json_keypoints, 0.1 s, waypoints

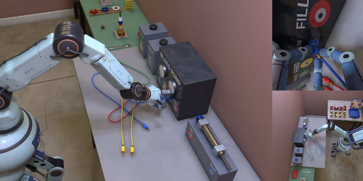R 676 59 910, 69 34 -64, -70 14 -70, 15, tips 0 -21 146, 10 7 145, -11 8 145. Base. Camera 363 -894 1931, 13 70 -70, 99 -17 1
{"arm": {"points": [592.8, 18.4, 986.6, 688.3, 56.4, 922.3, 663.9, 61.2, 898.2], "thumb": [0.0, -20.6, 146.2], "index": [9.6, 7.2, 144.8], "middle": [-10.8, 7.8, 145.1]}, "base": [0.0, 0.0, 0.000]}

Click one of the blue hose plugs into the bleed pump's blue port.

{"arm": {"points": [582.2, 16.9, 988.7, 683.3, 53.9, 930.0, 647.9, 61.1, 895.1], "thumb": [0.0, -20.7, 146.2], "index": [20.9, 11.3, 146.7], "middle": [-20.6, 11.1, 146.5]}, "base": [-0.4, 0.2, 0.000]}
